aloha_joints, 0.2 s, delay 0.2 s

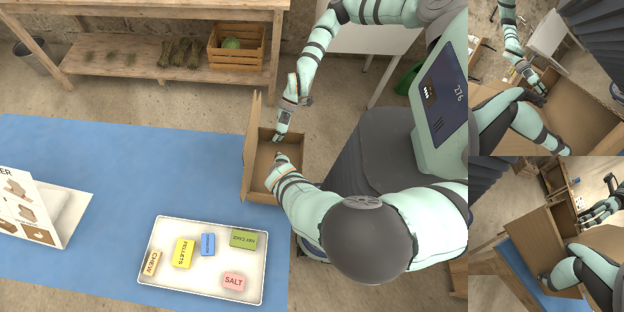R joints 50 53 -76 109 57 -36 -8, 420 -98 830, 36 -2 -93, 7 100 1, 3, tips 13 37 102, 20 52 104, 4 53 105. L joints 105 49 -132 112 36 5 36, 402 89 909, 14 -3 -99, 3 100 -3, 79, tips 13 7 104, 18 -85 105, 3 -85 105. Torso joints 300. Base. Camera 440 425 1616, 13 -47 -87, -99 -14 -7
[1.838, 0.848, -2.301, 1.955, 0.622, 0.092, 0.621, 0.99, 0.013, 0.007, 0.104, 0.018, -0.085, 0.105, 0.003, -0.085, 0.105, 0.869, 0.929, -1.326, 1.899, 0.998, -0.620, -0.133, 0.04, 0.013, 0.037, 0.102, 0.020, 0.052, 0.104, 0.004, 0.053, 0.105, 0.300, 0.000, 0.000, 0.000]

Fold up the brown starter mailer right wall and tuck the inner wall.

[1.981, 0.943, -2.489, 2.030, 0.589, 0.212, 0.644, 0.99, 0.013, 0.007, 0.105, 0.018, -0.086, 0.105, 0.003, -0.085, 0.105, 0.995, 0.979, -1.455, 1.803, 1.253, -0.464, -0.426, 0.00, 0.016, 0.058, 0.092, 0.017, 0.039, 0.099, 0.004, 0.045, 0.102, 0.300, 0.000, 0.000, 0.000]
